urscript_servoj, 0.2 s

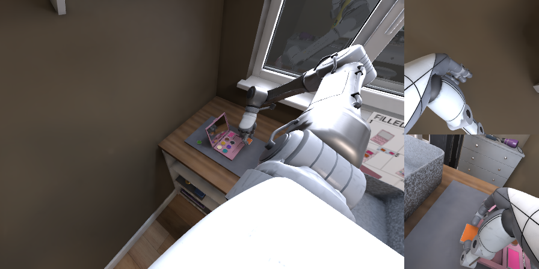R joints 20 96 -70 80 -41 74 55, 290 -573 852, -27 -3 -96, -11 99 0, 18, tips 16 27 122, 17 73 124, 7 48 71, -11 45 64. L joints -2 69 55 141 -120 89 -52, 451 424 1299, 89 -39 -23, -35 -92 18, 104, tips 9 10 133, 25 -112 135, 6 -113 135, -11 -113 131. Torso joints 755. Base. Head -44 48. Camera 109 -55 1452, 48 -46 -75, -69 -72 0
servoj([0.3427, 1.6678, -1.2208, 1.3992, -0.7084, 1.2962, 0.9577]) # right
rq_move(212) # right
set_thumb([0.016, 0.027, 0.122]) # right
set_index([0.017, 0.073, 0.124]) # right
set_middle([0.007, 0.048, 0.071]) # right
set_ring([-0.011, 0.045, 0.064]) # right
servoj([-0.0311, 1.1993, 0.9665, 2.4554, -2.1002, 1.5619, -0.9084]) # left
rq_move(0) # left
set_thumb([0.009, 0.010, 0.133]) # left
set_index([0.025, -0.112, 0.135]) # left
set_middle([0.006, -0.113, 0.135]) # left
set_ring([-0.011, -0.113, 0.131]) # left
set_torso([0.755])
set_base([0.000, 0.000, 0.0000])
set_head([-0.7659, 0.8433])

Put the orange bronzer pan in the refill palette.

servoj([0.4352, 1.5924, -1.2036, 1.3142, -0.7562, 1.3690, 1.0323]) # right
rq_move(249) # right
set_thumb([0.016, 0.031, 0.121]) # right
set_index([0.018, 0.070, 0.123]) # right
set_ring([-0.011, 0.045, 0.063]) # right
servoj([-0.0322, 1.1980, 0.9698, 2.4565, -2.0988, 1.5625, -0.9093]) # left
set_base([0.000, 0.000, 0.0003])
set_head([-0.7648, 0.8430])
